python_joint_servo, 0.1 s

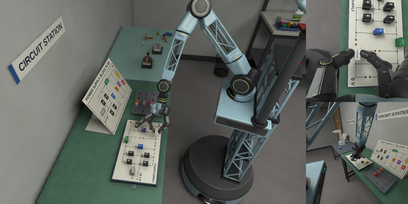R joints 16 43 48 130 11 9 -3, 485 349 83, -6 54 -84, 98 20 6, 11, tips 0 -18 174, 30 124 157, 0 17 177, -30 125 156. Torso joints 516. Camera 243 1141 1127, 23 -68 -70, -94 -35 2
arm.servo_j([0.279, 0.744, 0.832, 2.273, 0.200, 0.158, -0.059])
arm.gripper.move(0.011)
arm.move_thumb(0.000, -0.018, 0.174)
arm.move_index(0.030, 0.124, 0.157)
arm.move_middle(0.000, 0.017, 0.177)
arm.move_ring(-0.030, 0.125, 0.156)
torso.move(0.516)

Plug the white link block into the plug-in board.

arm.servo_j([0.268, 0.745, 0.829, 2.271, 0.203, 0.154, -0.055])
arm.gripper.move(0.000)
arm.move_thumb(0.000, 0.010, 0.160)
arm.move_index(0.030, 0.126, 0.155)
arm.move_middle(0.000, -0.025, 0.151)
arm.move_ring(-0.030, 0.125, 0.157)
